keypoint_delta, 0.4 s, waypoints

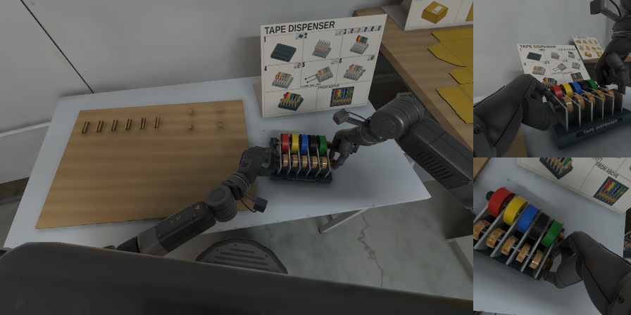R 291 556 309, -17 90 -41, 7 42 90, 13, tips 15 27 125, 15 66 125, 7 45 62, -10 42 56, -22 42 51. L 114 557 315, 70 60 38, -6 59 -81, 11, tips 16 -28 125, 17 -63 126, 7 -45 63, -10 -43 56, -22 -42 51. Base. Head 7 58. Camera 621, -1 87 50, 100 1 0

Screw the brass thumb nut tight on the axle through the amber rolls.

R498489444506537597508508614t500496500i500503500m500500500r500500500l501499500 L503485546493518403495547427t499505500i499495500m499500506r500503504l500501503 B500500500 E499500
